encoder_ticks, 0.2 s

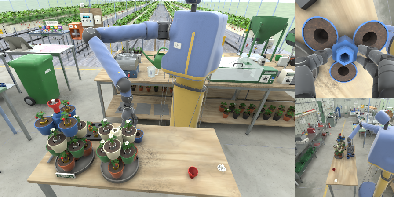R joints 92 32 -124 110 -59 -9 -14, 649 -153 92, 0 0 -100, -100 0 0, 61, tips 0 -43 177, 15 41 178, -15 41 178. Torso joints 933. Base. Camera 1279 432 895, -70 -47 -54, -56 83 1
3098,2408,639,3303,1380,1945,1887,61,0,-43,177,15,41,178,-15,41,178,933,0,0,2048

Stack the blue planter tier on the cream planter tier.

3098,2407,639,3301,1380,1947,1886,42,0,-21,172,15,23,175,-15,23,174,933,0,0,2048
